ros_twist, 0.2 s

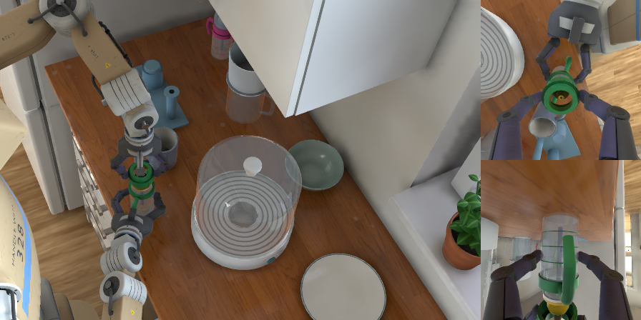R 402 117 63, 43 82 -38, -89 46 0, 52, tips 0 -37 146, 0 32 146. L 405 117 158, 0 0 -100, -97 24 0, 52, tips 0 35 146, 0 -34 146. Base. Camera 181 -718 1537, 27 48 -83, 93 -37 9

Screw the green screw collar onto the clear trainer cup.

right_twist: {linear: {x: 0.000, y: 0.000, z: 0.000}, angular: {x: 0.00, y: 0.00, z: 0.00}}
right_gripper: {position: 0.037}
right_thumb: {thumb_x: 0.000, thumb_y: 0.000, thumb_z: 0.000}
right_index: {index_x: 0.000, index_y: 0.000, index_z: 0.000}
left_twist: {linear: {x: 0.000, y: 0.009, z: 0.000}, angular: {x: 0.00, y: 0.00, z: 0.00}}
left_gripper: {position: 0.038}
left_thumb: {thumb_x: 0.000, thumb_y: 0.000, thumb_z: 0.000}
left_index: {index_x: 0.000, index_y: 0.000, index_z: 0.000}
cmd_vel: {linear: {x: 0.000, y: 0.000}, angular: {z: 0.00}}
